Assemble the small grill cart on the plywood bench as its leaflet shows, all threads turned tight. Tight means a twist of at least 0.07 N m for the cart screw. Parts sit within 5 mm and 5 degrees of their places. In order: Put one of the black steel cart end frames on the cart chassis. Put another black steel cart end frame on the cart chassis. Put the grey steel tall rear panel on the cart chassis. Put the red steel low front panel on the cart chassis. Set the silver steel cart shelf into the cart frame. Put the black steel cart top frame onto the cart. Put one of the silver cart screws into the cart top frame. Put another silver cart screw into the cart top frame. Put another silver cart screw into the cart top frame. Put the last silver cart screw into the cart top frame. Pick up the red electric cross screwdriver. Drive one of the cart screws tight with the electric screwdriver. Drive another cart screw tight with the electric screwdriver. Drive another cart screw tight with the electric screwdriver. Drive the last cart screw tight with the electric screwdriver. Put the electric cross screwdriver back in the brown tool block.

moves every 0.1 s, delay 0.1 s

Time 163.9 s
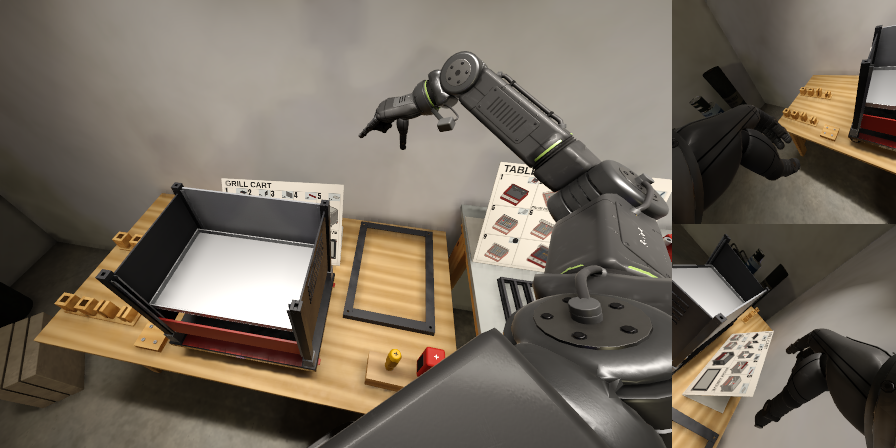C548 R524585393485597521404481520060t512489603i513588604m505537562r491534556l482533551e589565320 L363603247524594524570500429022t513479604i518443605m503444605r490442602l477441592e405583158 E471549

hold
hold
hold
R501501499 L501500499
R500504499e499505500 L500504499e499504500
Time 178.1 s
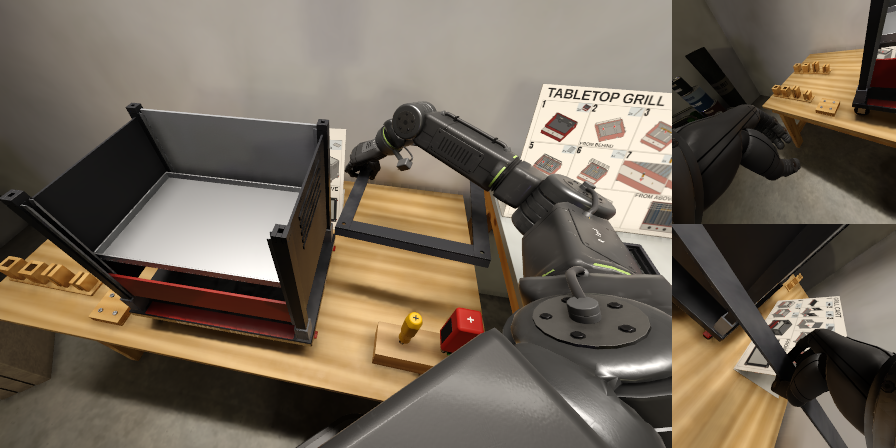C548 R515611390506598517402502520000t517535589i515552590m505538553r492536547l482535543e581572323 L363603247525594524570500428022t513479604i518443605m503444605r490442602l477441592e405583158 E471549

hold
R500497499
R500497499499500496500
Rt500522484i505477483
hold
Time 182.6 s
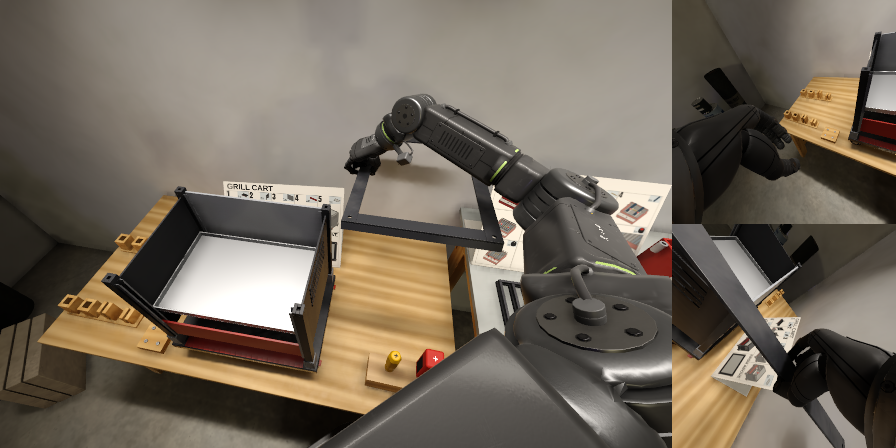C548 R515608390508598516402505520000t515535589i516553590m505538553r492536547l482535543e581571324 L363601247525594524570500429022t513479604i518443605m503444605r490442602l477441592e405583158 E471549

R501474498e498475501 L500476499e500474500
R501477498e498475500 L500479499e501475501
R500481498e498479500 L500483498e501479500
R500487498e498486501 Le501486500
hold
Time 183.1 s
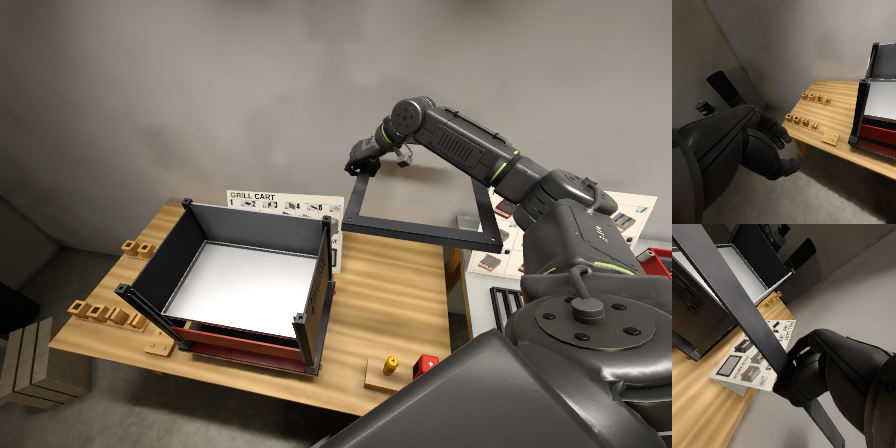C548 R515610390508598516402505520000t515535589i516553590m505538553r492536547l482535543e581571323 L363602247525594524570500428022t513479604i518443605m503444605r490442602l477441592e405583158 E471549

hold
L500498499
hold
hold
R497496497500502497500
R493496497501505497500
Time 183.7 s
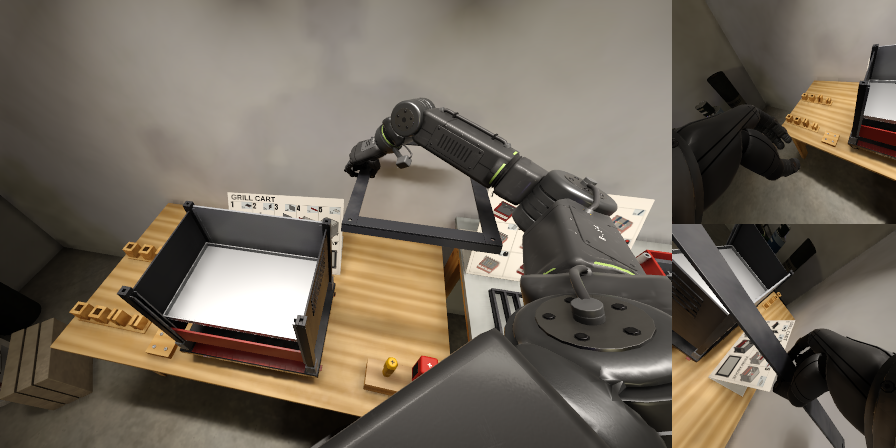C548 R515610390508598516402505520000t515535589i516553590m505538553r492536547l482535543e581571323 L363603247525594524570500429022t513479604i518443605m503444605r490442602l477441592e405583157 E471549

R489496496502508497500
R486496496502510498500
R483496495502512498500
R482496494503513499500
R481496494503513499500
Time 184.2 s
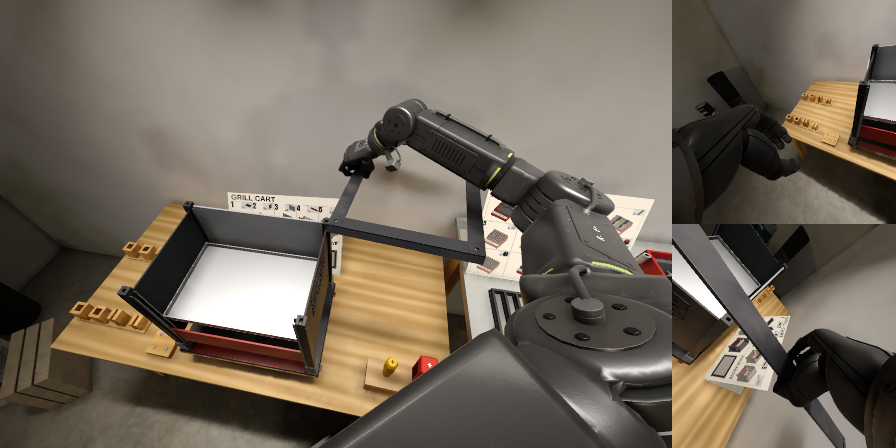C548 R511610389510598518405504530000t515535589i516553590m505538553r492536547l482535543e581572324 L363603247525594524570500428022t513479604i518443605m503444605r490442602l477441592e405583157 E471549

R481496494503513499500
R481496495503514498500
R481496495503514498500
R481496495503514498500
R481497494502514499500
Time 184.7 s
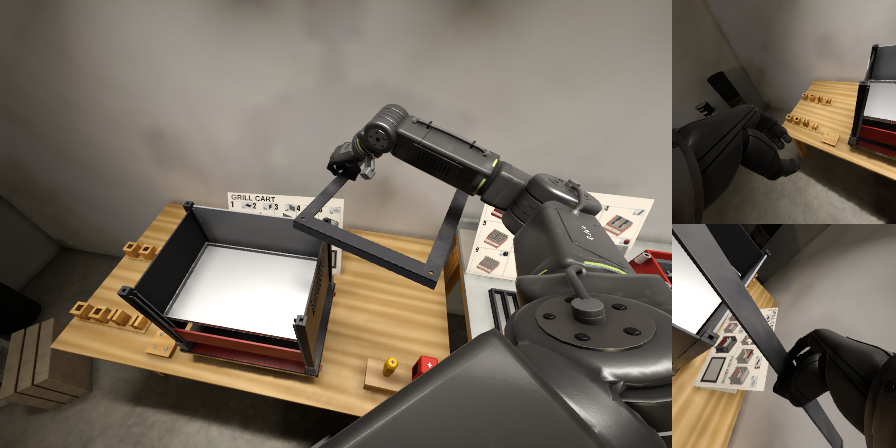C548 R503609388512597521412501547000t515535589i516553590m505538553r492536547l482535543e578574325 L363603247525594524570500428022t513479604i518443605m503444605r490442602l477441592e405583158 E471549

R481496494502514499500
R481496494502514499500
R481496495502513499500
R481497495502513499500
R481497495502513499500
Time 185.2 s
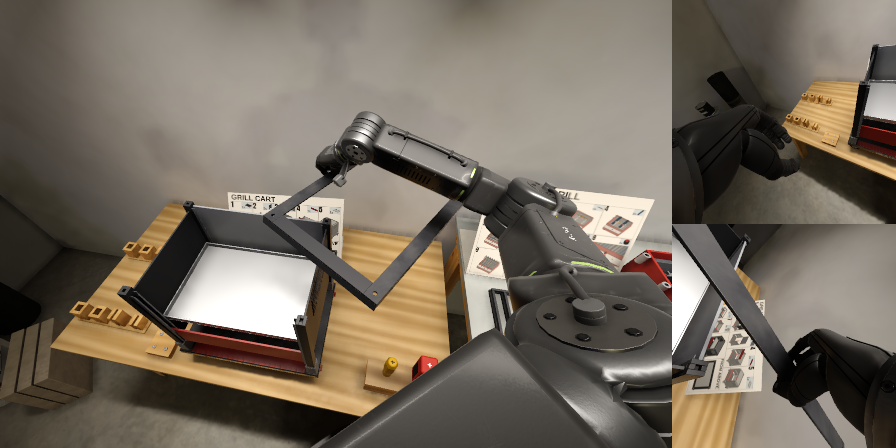C548 R496609387515596523423497563000t515535589i515553590m505538553r492536547l482535543e572577326 L363603247525594524570500428022t513479604i518443605m503444605r490442602l477441592e405583158 E471549

R481497495502514499500
R481496495502514499500
R481496494502514499500e477503506
R481496494502514499500e478497508
R481496495502514499500e478492509
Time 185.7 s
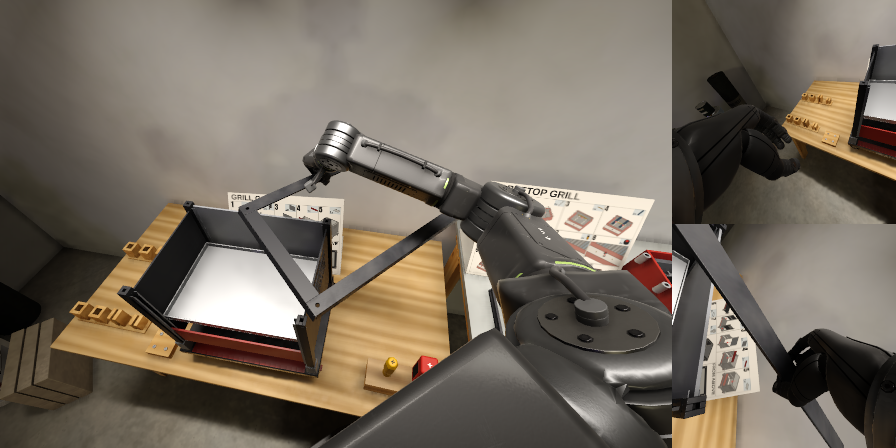C548 R488609385519595524436493577000t516535589i515553590m505538553r492536547l482535543e564580328 L363603247525594524570500429022t513479604i518443605m503444605r490442602l477441592e405583158 E471549

R481497495501514499500e478489510
R481497495501513499500e478482512
R482497495500512500500e479472515
R484496496500511500500e482466515
R488496497500510499500e484463514
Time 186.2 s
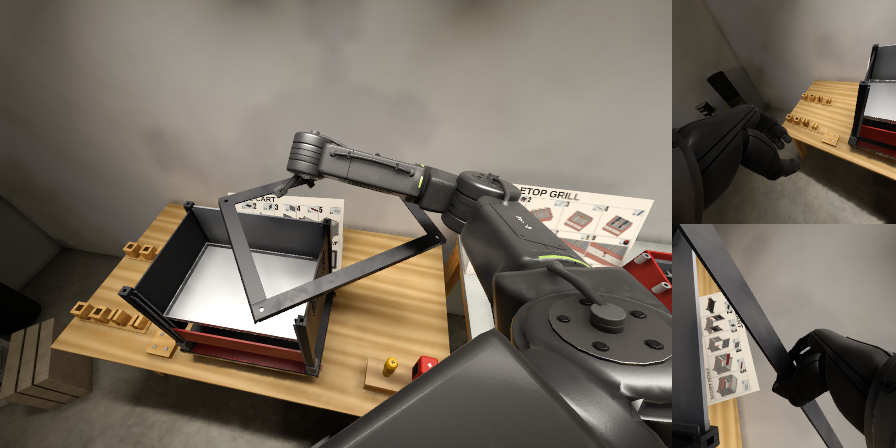C548 R480609384522594525451489587000t516535589i515553590m505538553r492536547l482535543e555576332 L363603247525594524570500429022t513479604i518443605m503444605r490442602l477441592e406583158 E471549

R491496498500508499500e486467511
Re490476507
R499497499498503499500
hold
hold
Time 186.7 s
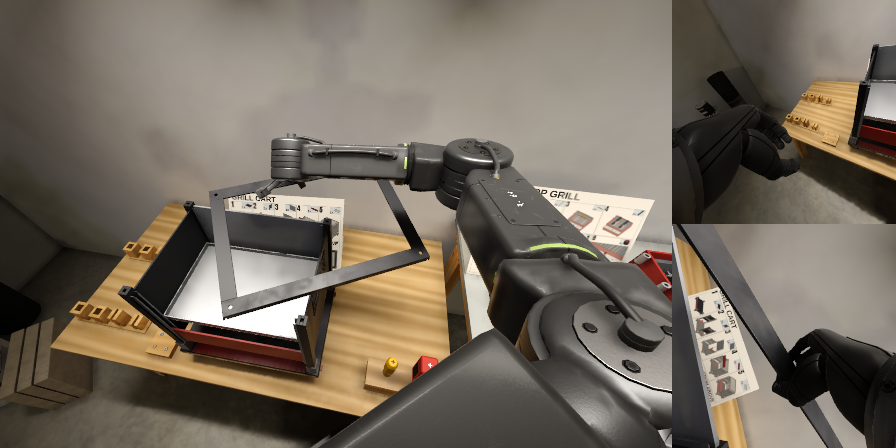C548 R477608383525594525460486591000t516535589i515553590m505538553r492536547l482535543e550565336 L363603247525594524570500428022t513479604i518443605m503444605r490442602l477441592e406583158 E471549

hold
R501498498497500500500
hold
B500502499
R501498499497500500500 B502507495
B504515490
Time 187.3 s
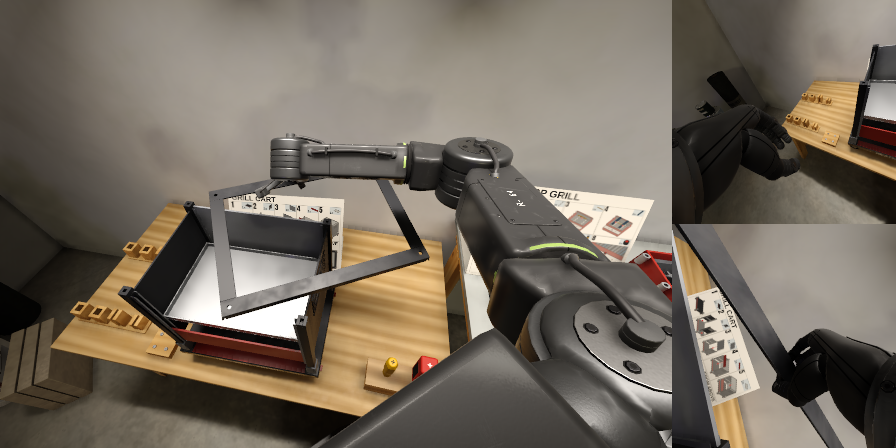C548 R476608383524594525461486591000t516535589i515553590m505538553r492536547l482535543e550565336 L363603247525594524570500428022t513479604i518443605m503444605r490442602l477441592e406583157 E471549

B506523484
B508530479
R497497497497500499500 B511537474
R498497497 B513544469
B515550465
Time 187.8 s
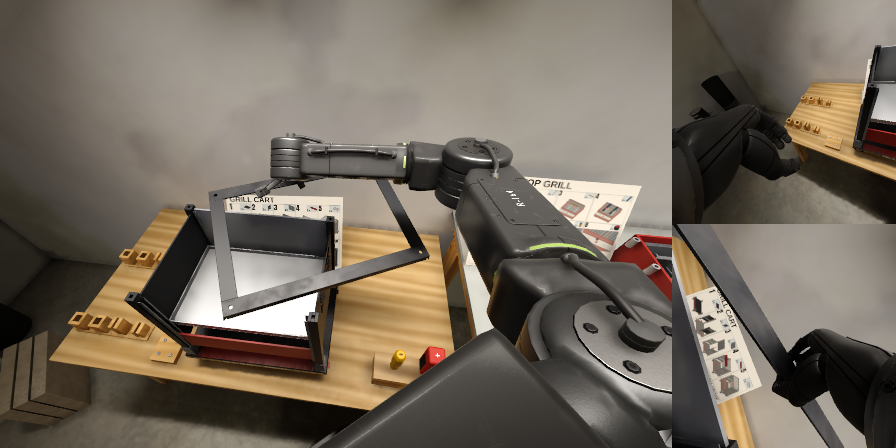C548 R476609383524594524461487591000t516535589i515553590m505538553r492536547l482535543e549565336 L363603247525594524570500429022t513479604i518443605m503444605r490442602l477441592e405583158 E471549

B516554462
R500497498 B517558459
R500497498 B518561456
B520564455
B520565454
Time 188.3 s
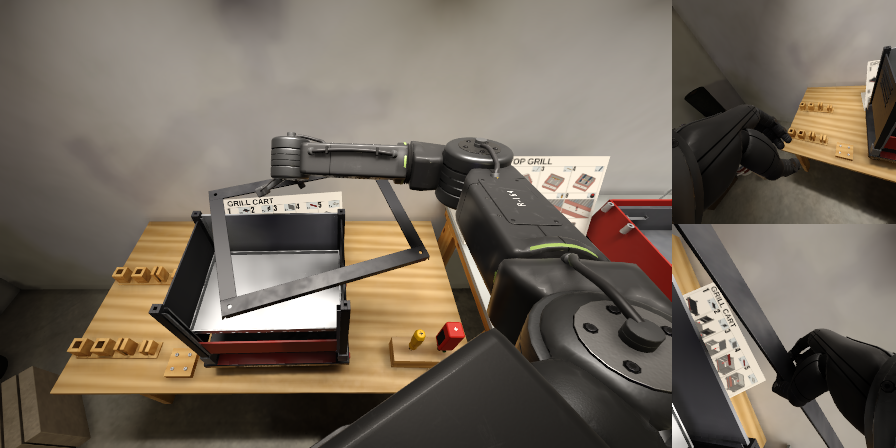C548 R476608383524594524461487591000t516535589i515553590m505538553r492536547l482535543e550565336 L363603247525594524570500428022t513479604i518443605m503444605r490442602l477441592e405583158 E471549

B520565454
B520565454
B519563456
B518561457
B517557460
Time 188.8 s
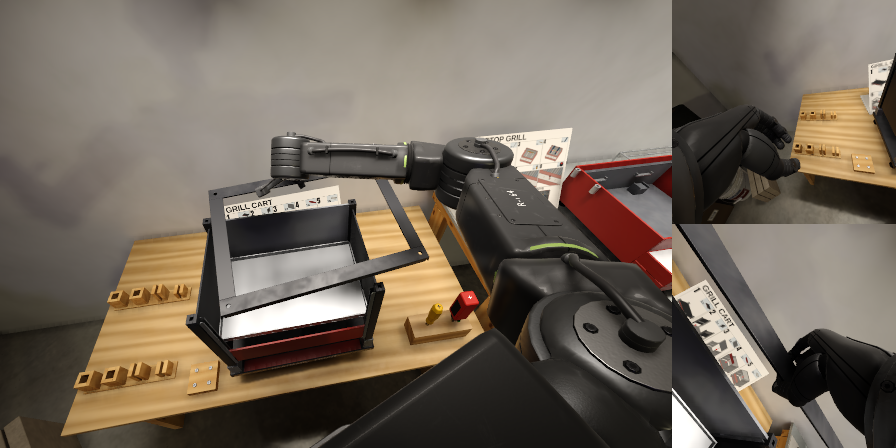C548 R476608383524594524461487591000t516535589i515553590m505538553r492536547l482535543e551565337 L363603247525594524570500428022t513479604i518443605m503444605r490442602l477441592e406583158 E471549

B516553462
B514547466
B512541470
B510535476
B508528481
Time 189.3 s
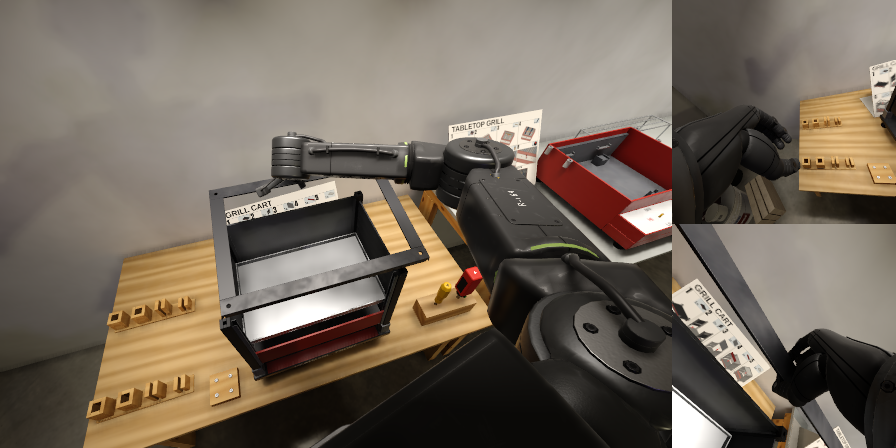C548 R477608383524594524461487591000t516535589i515553590m505538553r492536547l482535543e552565337 L364604247525594524570500428022t513479604i518443605m503444605r490442602l477441592e407583158 E471549

B506521486
B503513491
hold
hold
hold
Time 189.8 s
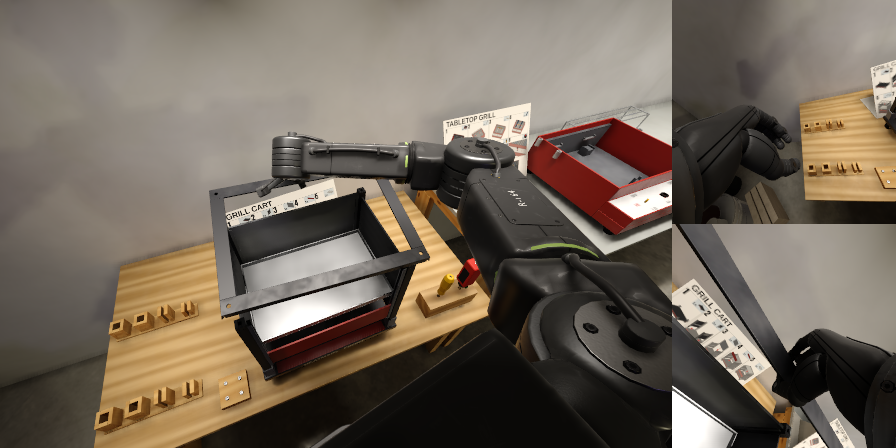C548 R477608383524594524461487591000t516535589i515553590m505538553r492536547l482535543e552565336 L364604247525594524570500428022t513479604i518443605m503444605r490442602l477441592e407583158 E471549

hold
hold
hold
hold
hold
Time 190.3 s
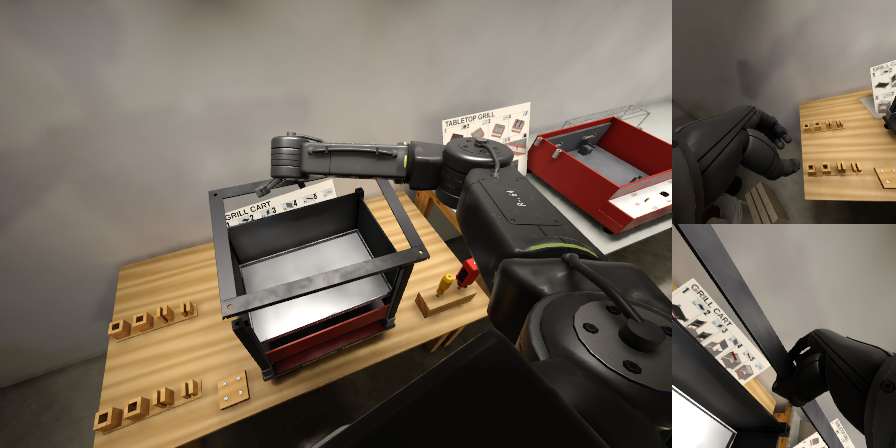C548 R476608383524594524461487591000t516535589i515553590m505538553r492536547l482535543e550565336 L363603247525594524570500428022t513479604i518443605m503444605r490442602l477441592e406583157 E471549

hold
hold
hold
hold
R500498498
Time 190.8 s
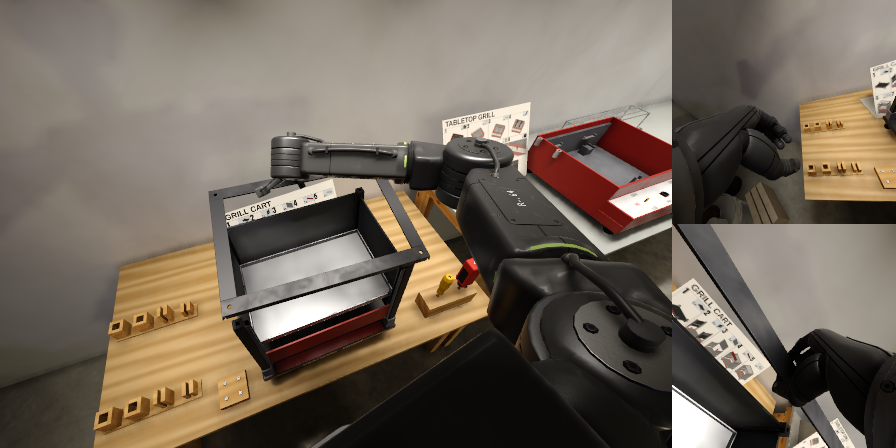C548 R476608383524594524461487591000t516535589i515553590m505538553r492536547l482535543e550565336 L363603247525594524570500428022t513479604i518443605m503444605r490442602l477441592e406583157 E471549

R499503497497499499500e497497501
R497510497496498498500e493494502
R496515496e493492502
R495516496495498498500e491492502
R494517495495498498500e489494502
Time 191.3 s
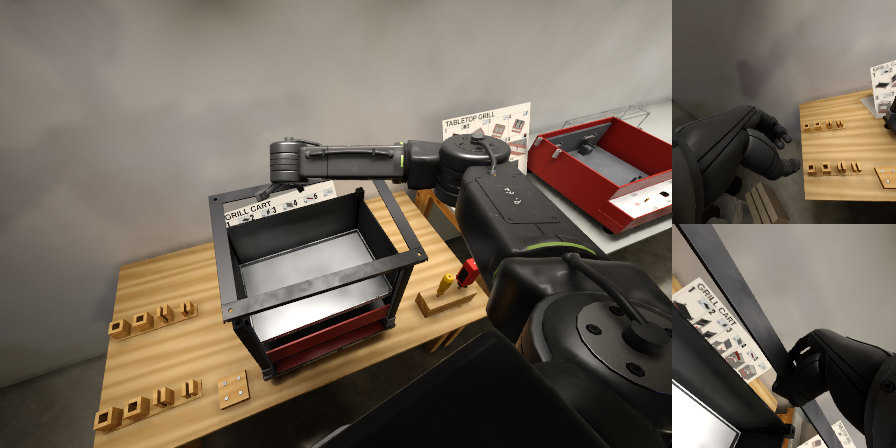C548 R475612383524594523459489591000t516535589i515553590m505538553r492536547l482535543e549564337 L363603247525594524570500429022t513479604i518443605m503444605r490442602l477441592e406583158 E471549

R494517496495497498500e489499501
R495517496e490504500
R495515496496497498500e492506499
R497511496e494505499
Re495501500
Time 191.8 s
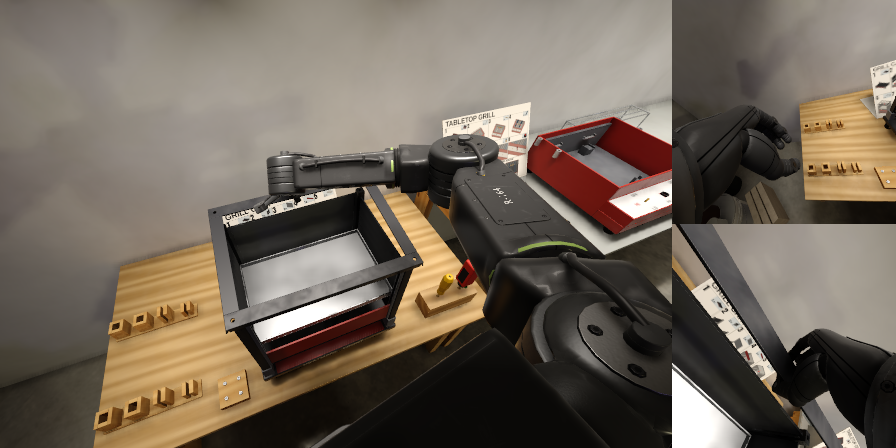C548 R473619381525594521456492589000t516535589i515553590m505538553r492536547l482535543e546564337 L363603247525594524570500428022t513479604i518443605m503444605r490442602l477441592e406583157 E471549

hold
hold
hold
hold
hold
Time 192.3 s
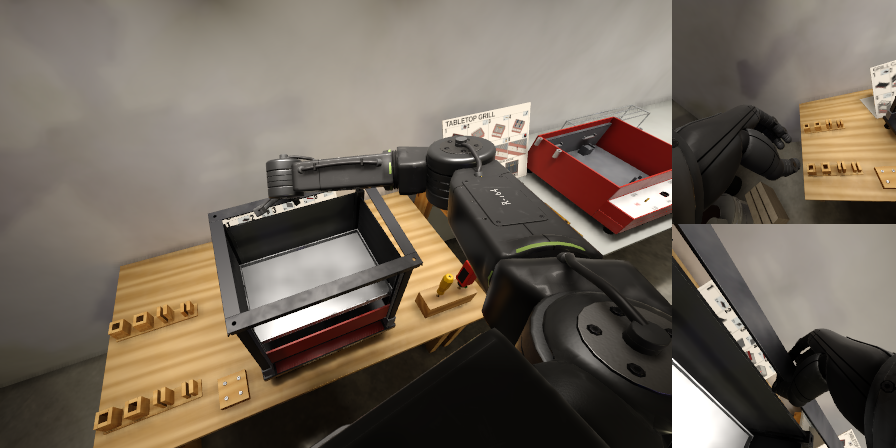C548 R472621381525594521455492589000t516535589i515553590m505538553r492536547l482535543e545564337 L363603247525594524570500428022t513479604i518443605m503444605r490442602l477441592e406583158 E471549

R502497499
hold
R503497499
hold
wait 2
R500501500
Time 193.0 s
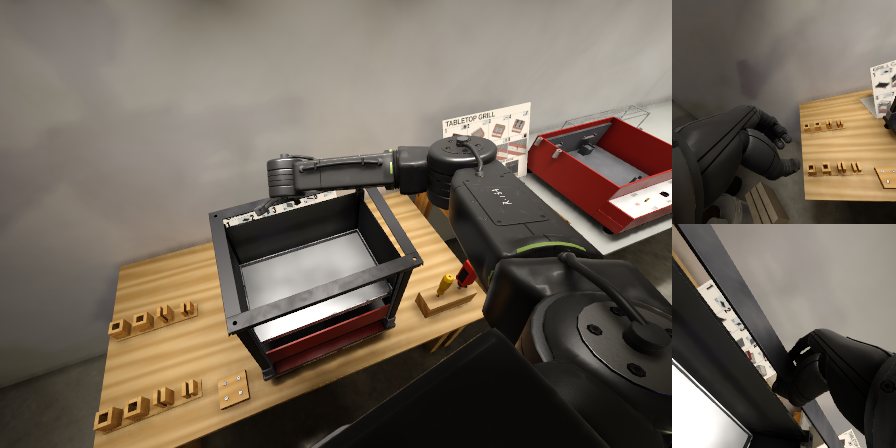C548 R473621381525594521455492589000t516535589i515553590m505538553r492536547l482535543e546564337 L363603247525594524570500428022t513479604i518443605m503444605r490442602l477441592e406583157 E471549

R499504500497500500500
R500508500
R501509500
R502510499
R502509499
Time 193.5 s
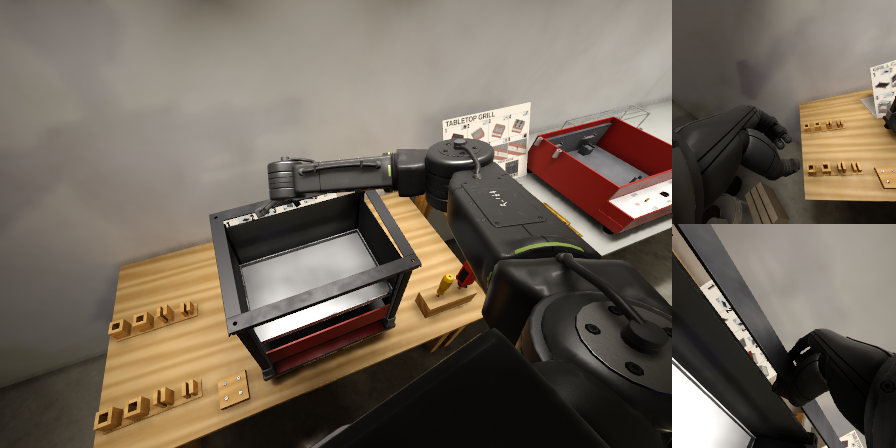C548 R472623382525595520455492589000t516535589i515553590m505538553r492536547l482535543e545566336 L363603247525594524570500428022t513479604i518443605m503444605r490442602l477441592e406583157 E471549

R501509499
R500509500
R500508502
R499506504
R499504506
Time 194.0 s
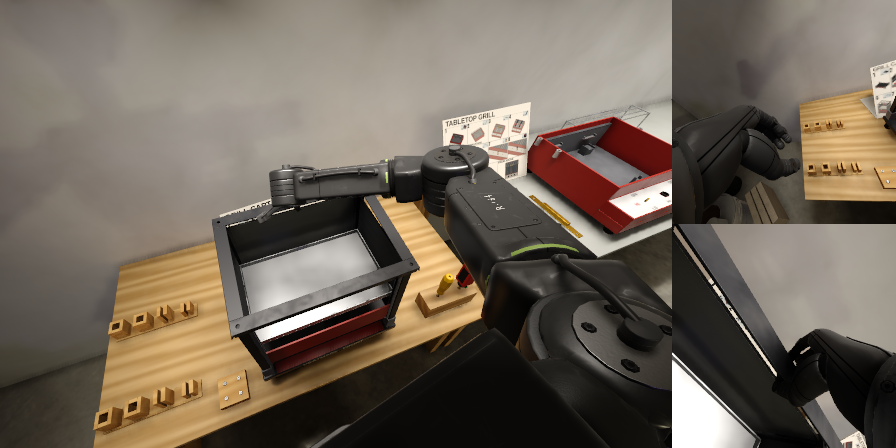C548 R472628382525595520455493589000t516535589i515553590m505538553r492536547l482535543e544568336 L363603247525594524570500428022t513479604i518443605m503444605r490442602l477441592e406583158 E471549

R499503505
R500504503
R500505501
R501504499
R501501499499500500500
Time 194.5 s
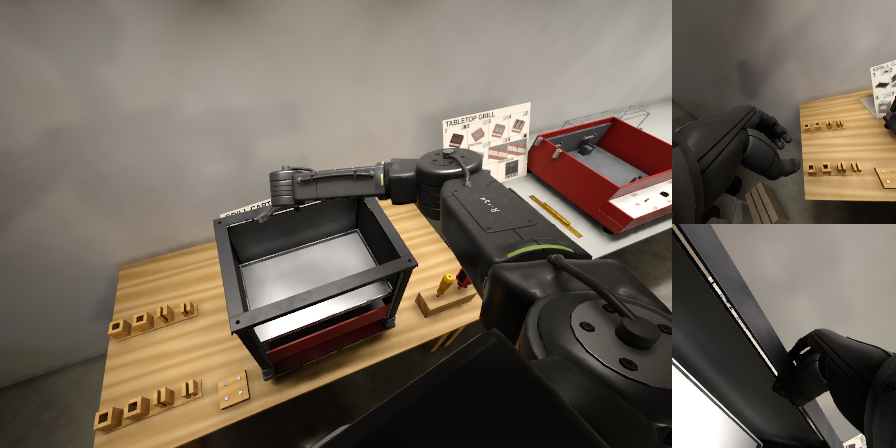C548 R471630384525595520455493589000t516536589i515553590m505538553r492536547l482535543e542569336 L363603247525594524570500428022t513479604i518443605m503444605r490442602l477441592e406583158 E471549

Rt501520485i505476482
hold
hold
R501499499
R501501500500500500500t500515491i504481488
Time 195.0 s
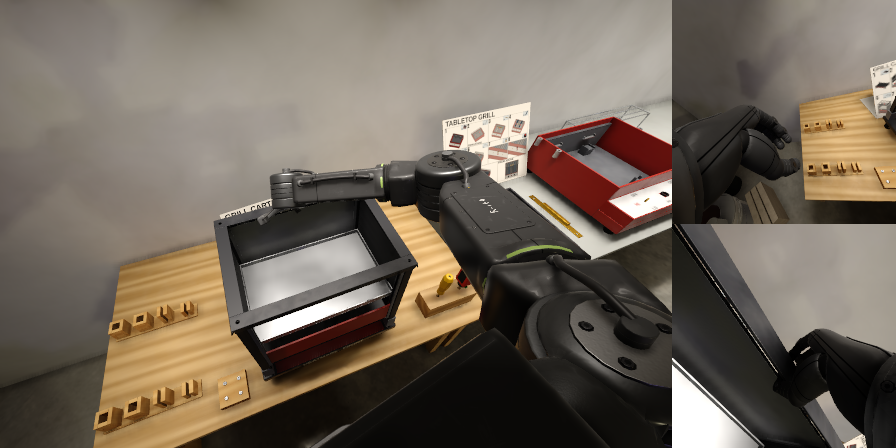C548 R471631384525595521455492589000t516536588i515553590m505538553r492536547l482535543e542570336 L363603247525594524570500428022t513479604i518443605m503444605r490442602l477441592e406583158 E471549

R501502500t500505497i501492497
Rt500499500i500500501
R501501500t500499500i500501500
Rt500499500i500502500
Rt500498500i500503499
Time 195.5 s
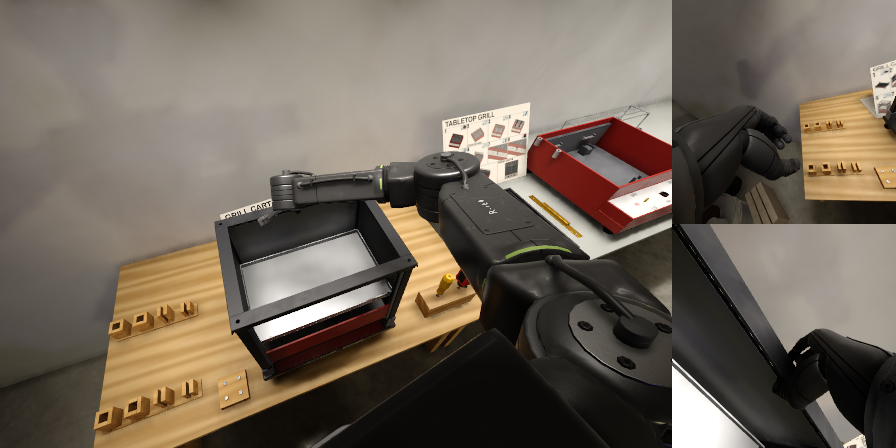C548 R471632385524595521455492589000t515534588i515554591m505538553r492536547l482535543e542570336 L363603247525594524570500428022t513479604i518443605m503444605r490442602l477441592e406583158 E471549

Rt500497501i500504500
Rt500497501i500502500
Rt500496502i500499500
R502500499t501496502
hold
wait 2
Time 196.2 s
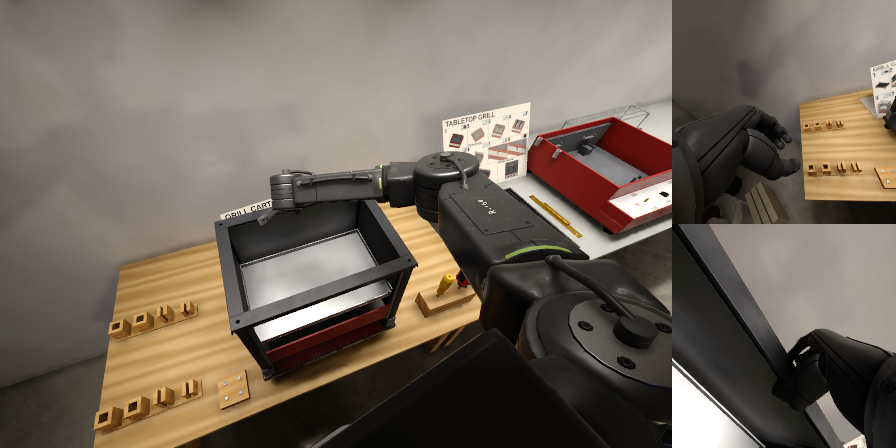C548 R471632385525595521455492589001t515532587i515555590m505538553r492536547l482535543e542570335 L363603247525594524570500428022t513479604i518443605m503444605r490442602l477441592e406583158 E471549

Rt500496503
hold
hold
hold
hold
hold
hold
Rt501497502
Rt501498502
hold
hold
Rt500498502
hold
Rt500499501
hold
Rt501499501
hold
Rt501499501
Rt501500501
hold
hold
hold
hold
hold
hold
Rt500500501
hold
hold
hold
hold
hold
Rt501501501
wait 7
Ri500499500
Rt500492502i500504501m500499504r500500501l500499503
Rt499489502i499504501m500499506r500498505
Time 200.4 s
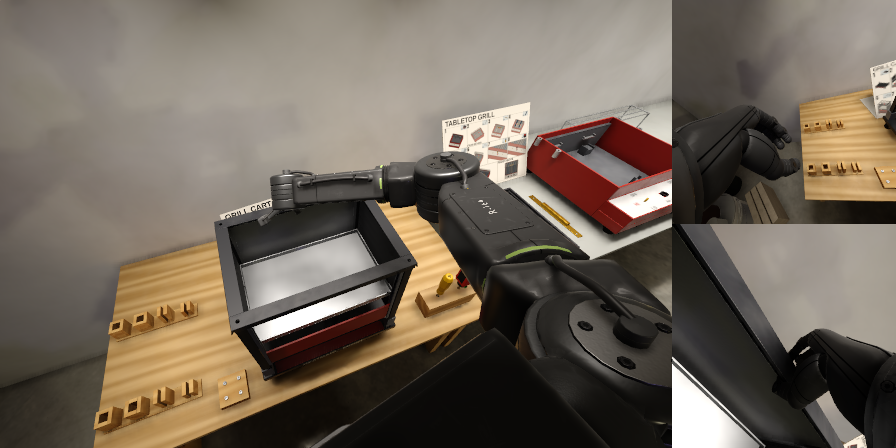C548 R471632385525595521455492589000t516534587i515555590m505538553r492536547l482535543e542570336 L363603247525594524570500428022t513479604i518443605m503444605r490442602l477441592e405583158 E471549

Rt499488502i499504501m500499507r500499504l501498505
Rt499488503m500500505l500500503
Rt499490503i500501500m500500504r500498503l500500502
Rt499491502i500502500r500498503l500500501
R503501498t499490502i500504500r500499503l500500501
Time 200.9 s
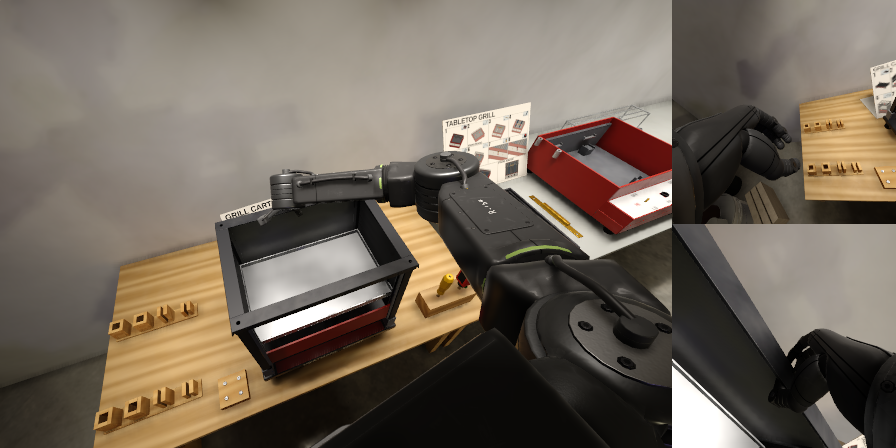C548 R471632384525595521455492589011t515524588i514559591m505536561r492534552l482534547e542570335 L363603247525594524570500428022t513479604i518443605m503444605r490442602l477441592e406583158 E471549

R502500498i500503500r500501502l501499502
R503499496t497492499i499506500
R503499495t498496499i499503500
R503499496t499494501i499507501
R502499496t500498500i499503500
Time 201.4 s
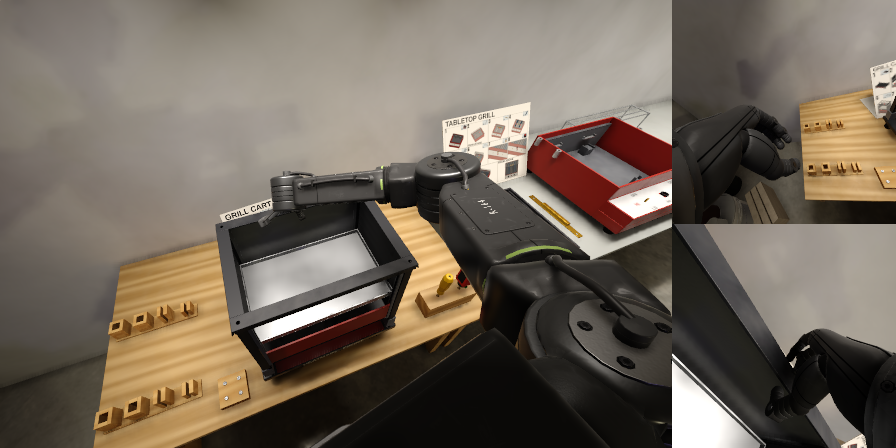C548 R472632384525595521455492589026t513512590i513565591m505536562r492534555l482533550e543571336 L363603247525594524570500428022t513479604i518443605m503444605r490442602l477441592e406583158 E471549

R502498497t501495502i500506502
Rt501497502e500496501
hold
R502498499
hold
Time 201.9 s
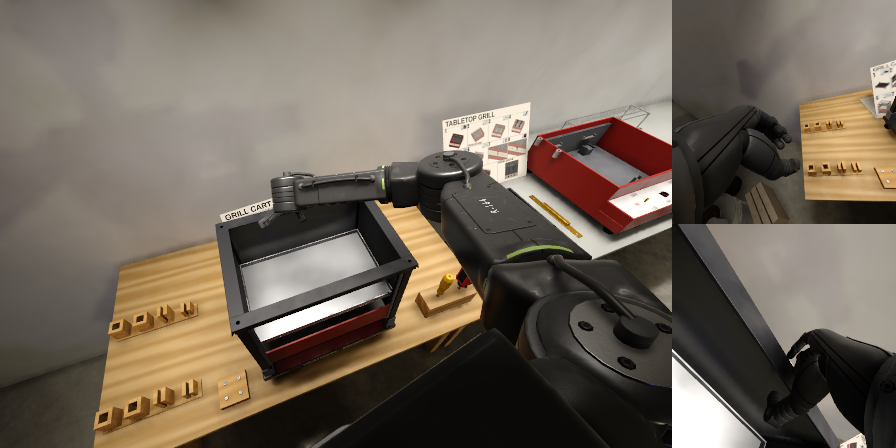C548 R472632383525595521455492589034t514507593i513572594m505536562r492534555l482533550e543570336 L363603247525594524570500428022t513479604i518443605m503444605r490442602l477441592e406583158 E471549

Rt499500500
hold
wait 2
R501490499
R501480499
R501467499
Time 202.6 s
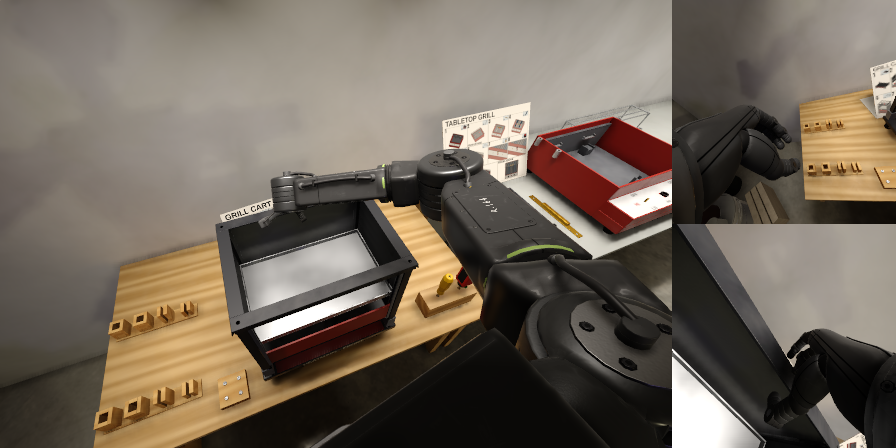C548 R472631383525595521455492589034t513507593i513572594m505536562r492534555l482533550e544569336 L363603247525594524570500428022t513479604i518443605m503444605r490442602l477441592e406583158 E471549

R502458499
R502454500
R501455500e503473505
R501468499
R501481500
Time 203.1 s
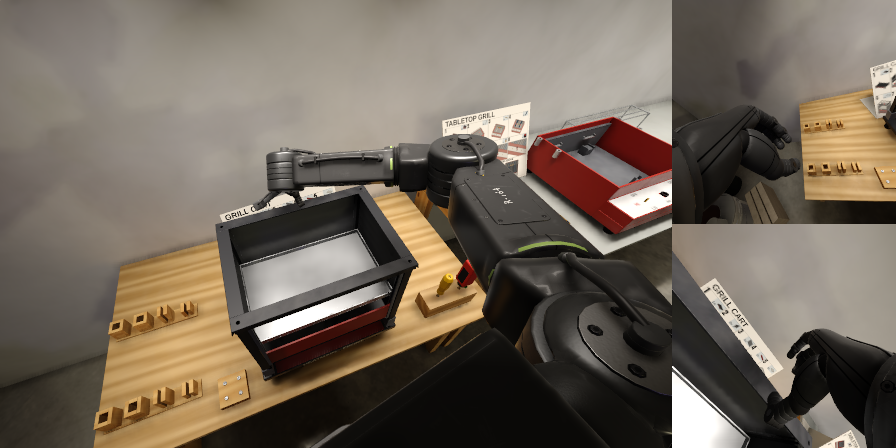C548 R472616383525595521455492589034t513507593i513572594m505536562r492534555l482533550e546563337 L363603247525594524570500428022t513479604i518443605m503444605r490442602l477441592e406583158 E471549

hold
hold
hold
hold
hold
B500499499
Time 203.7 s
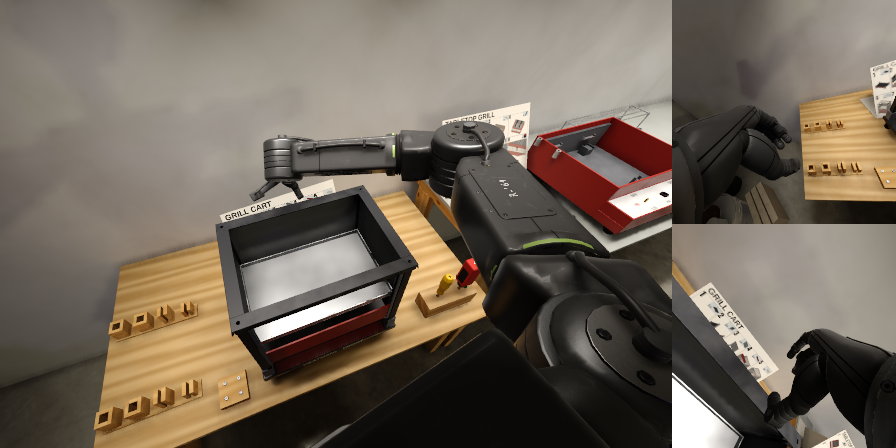C548 R472612383525595521455492589034t513507593i513572594m505536562r492534555l482533550e546559338 L363603247525594524570500428022t513479604i518443605m503444605r490442602l477441592e406583158 E471549

B499493491
B497483477
B494470459
B492459445
B490451435
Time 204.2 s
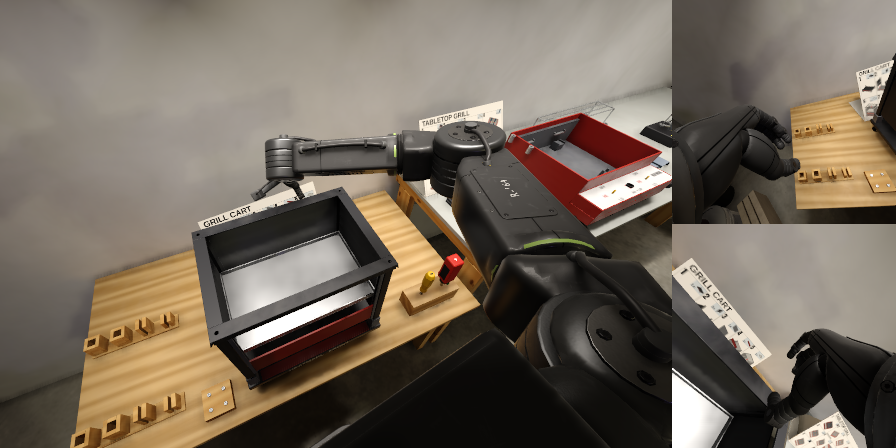C548 R474612383525594521455492589034t513507593i513572594m505536562r492534555l482533550e545559339 L365604248525594524570500428022t513479604i518443605m503444605r490442602l477441592e408583156 E471549

B489448430
B488448429
B489451433
B491458442
R498498496 B493467455
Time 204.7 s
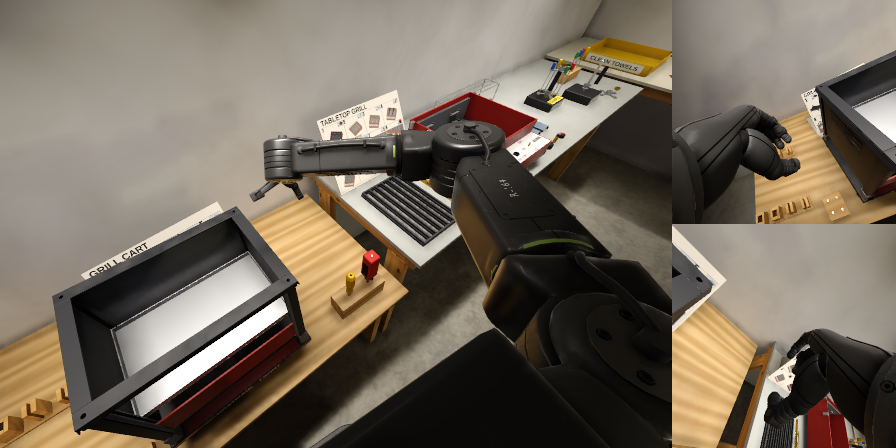C548 R472612382524595520455492589034t513507593i513572594m505536562r492534555l482533550e545559337 L363603247524594524570500429022t513479604i518443605m503444605r490442602l477441592e405583157 E471549

B496479471
hold
hold
hold
hold
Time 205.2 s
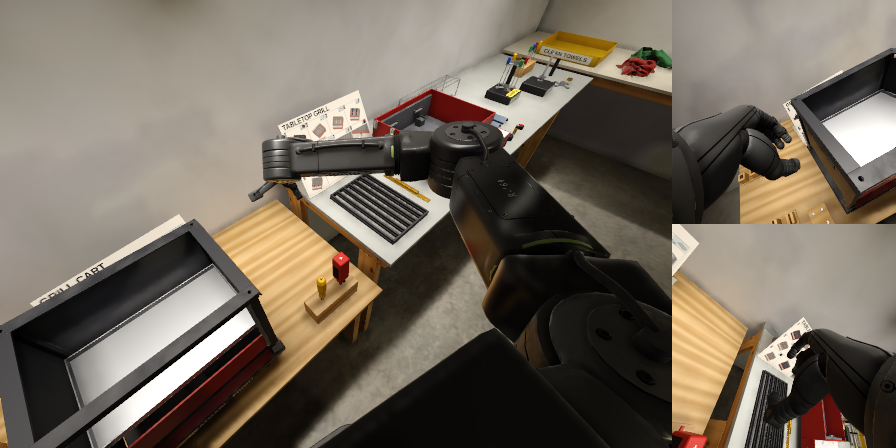C548 R472612382525595521455492589034t513507593i513572594m505536562r492534555l482533550e546559338 L363604247525594524570500429022t513479604i518443605m503444605r490442602l477441592e406583158 E471549

hold
hold
hold
hold
hold
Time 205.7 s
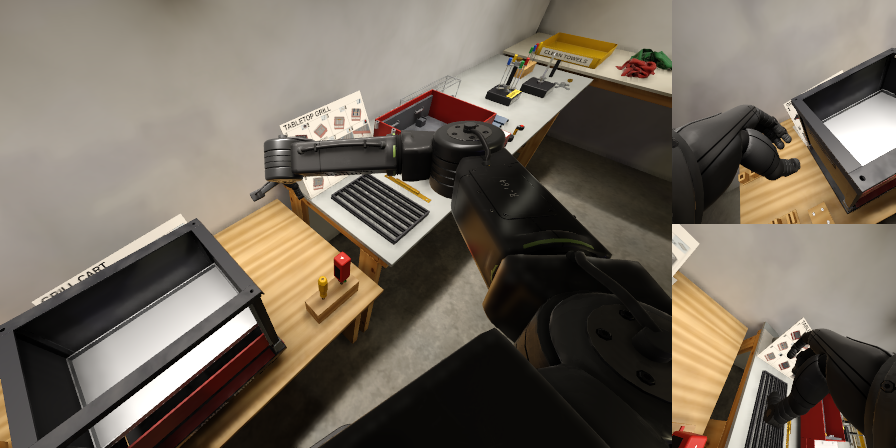C548 R472612382525595520455492589034t513507593i513572594m505536562r492534555l482533550e545559338 L363603247525594524570500429022t513479604i518443605m503444605r490442602l477441592e405583157 E471549

hold
hold
hold
hold
hold
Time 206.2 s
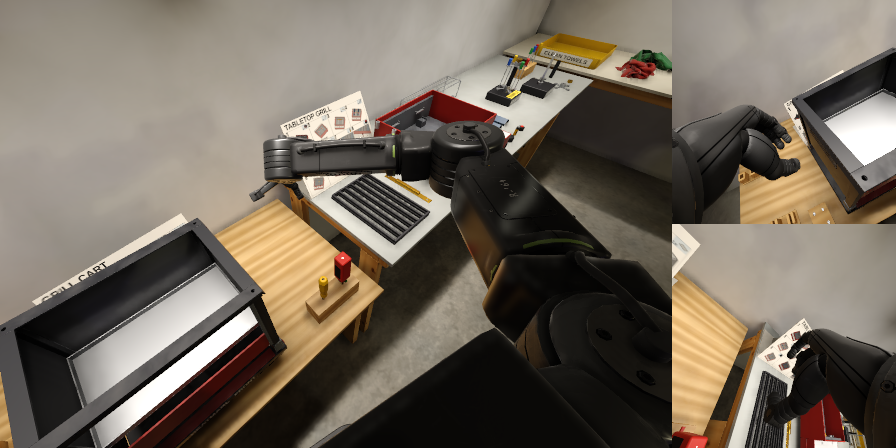C548 R472612383525595521455492589034t513507593i513572594m505536562r492534555l482533550e546559338 L363603247525594524570500428022t513479604i518443605m503444605r490442602l477441592e406583158 E471549

Rt500499501i500501501m500500501
Rt501496506i500505507m499501512r499500503l500499502
Rt502491510i502512510m499511529r499502524l501497512
Rt501486510i504515509m498536540r497525544l499510534
Rt501486505i504508505m499546531r495551542l495537539
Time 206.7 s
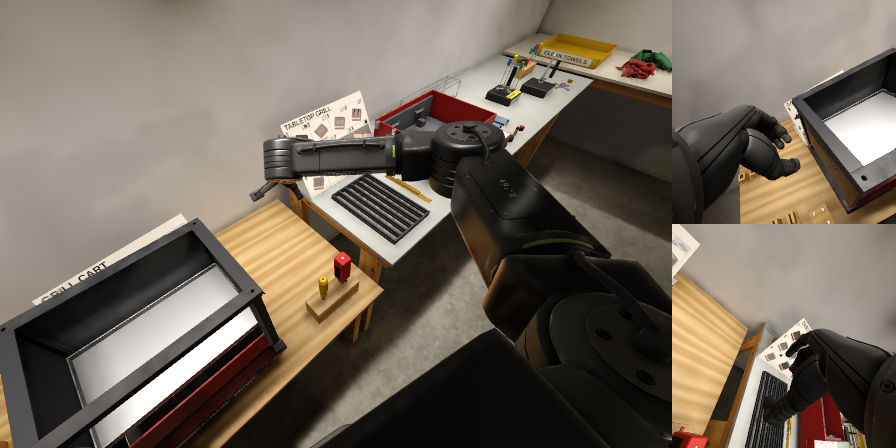C548 R472612383525595521455492589047t514501600i514581602m504540582r491532568l483530557e546559338 L363603247525594524570500428022t513479604i518443605m503444605r490442602l477441592e406583158 E471549

Rt499491501i503502501m499542515r499550524l493555524
Ri501501500m500524502r500535505l493547504
Ri501502499m500511499r502515499l499523495
Rt499500500m500505500l500509496
R500500498m500502500r500503499
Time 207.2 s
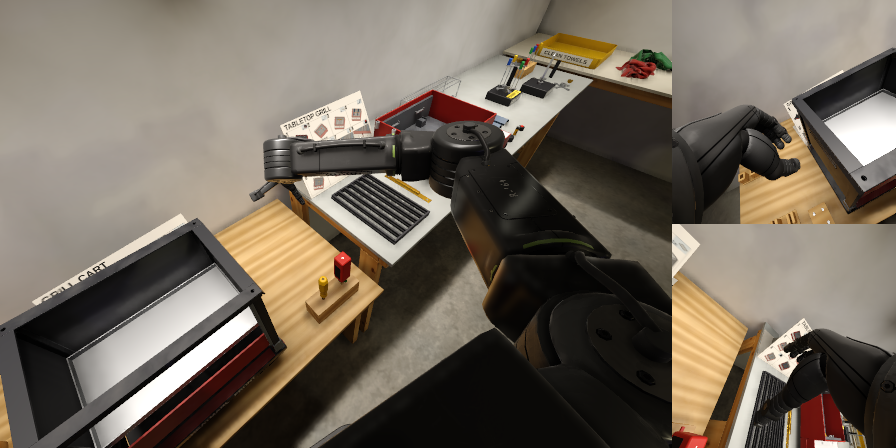C548 R472612383525595521455492589081t513490603i517587605m503588605r489588603l476585587e546559338 L363603247525594524570500428022t513479604i518443605m503444605r490442602l477441592e406583158 E471549

R495501496499499503500
R486503490497497506500e495509499
R475505484495496511500e494518497
R464507476493494517500e492527495
R454508469491494522500e491535492
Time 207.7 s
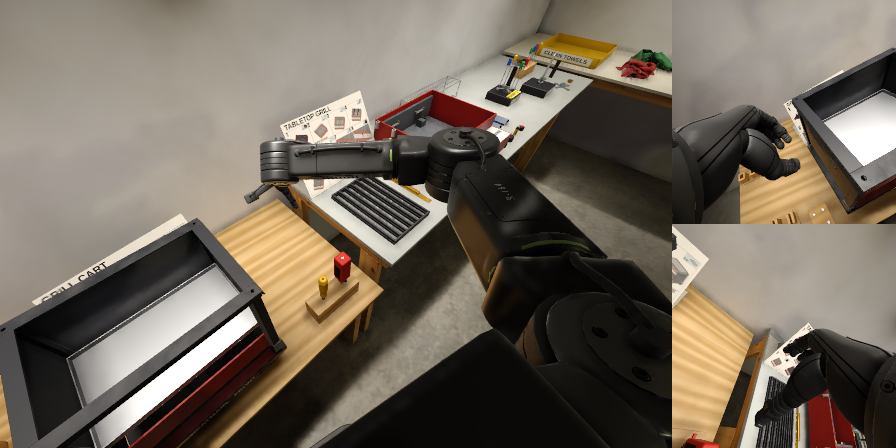C548 R466613379518597518453492588081t513490603i518586605m503589605r489590602l476587586e545561338 L363603247525594524570500428022t513479604i518443605m503444605r490442602l477441592e406583158 E471549

R448506464488494528500e491543488
R446502462486495533500e491550484
R448497464484498538500e493557478
R456492469482501542500e495562471
R468488480481506545500e498566462
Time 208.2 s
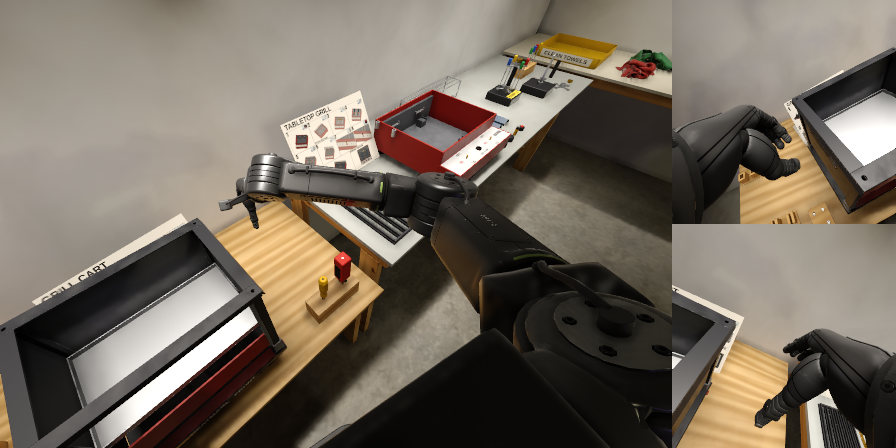C548 R444614365477597500451488587081t513490603i518586605m503589605r489590602l476587586e542578333 L363603247525594524570500428022t513479604i518443605m503444605r490442602l477441592e406583158 E471549

R486488494480512546500e503568454
R508493511480519546500e507568445
R534502527481526544500e512565437
R562516539483532541500e516561429
R590531546485538536500e520554422
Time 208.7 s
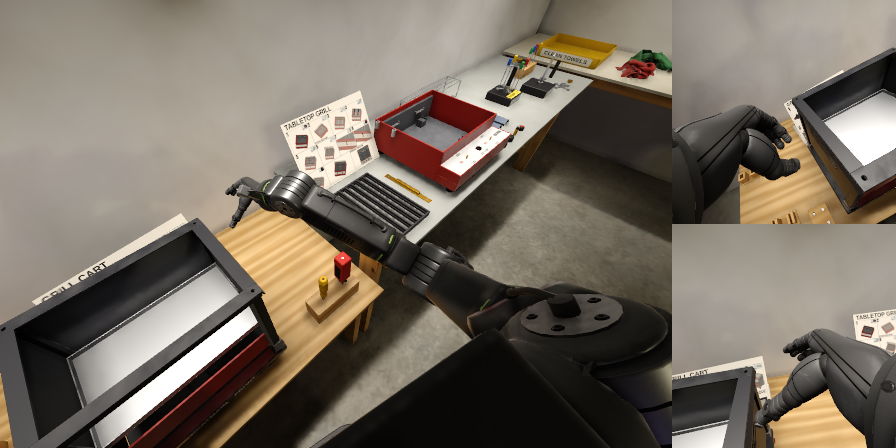C548 R441610365424564489478491597081t513490603i518586605m503589605r489590602l476587586e543604315 L363603247525594524570500428022t513479604i518443605m503444605r490442602l477441592e406583158 E471549

R618547545487542530500e523546416
R642560537490545523500e525537413
R660568523493546515500e526527412
R671569505495546508500
R675565487497544502500
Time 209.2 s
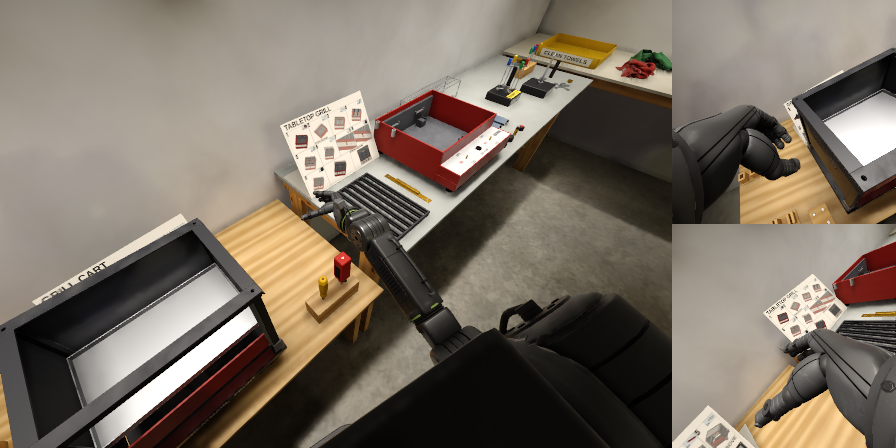C548 R488629382411534530534507594081t513490603i518586605m503589605r489590602l476587586e553621284 L363603247525594524570500428022t513479604i518443605m503444605r490442602l477441592e406583158 E471549

R670556471498540497500
R658544460499536493500
R640531455499530491500
R618520455500525491500
R592512461500519491500
